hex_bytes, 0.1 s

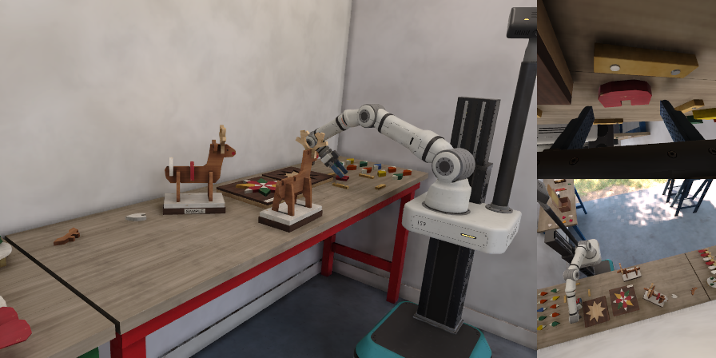R 391 460 1899, 69 66 -28, 38 0 93, 83. Base. Camera 490, 1 26 97, 100 -5 0

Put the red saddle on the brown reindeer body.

8147FC8178008008003DF800800800
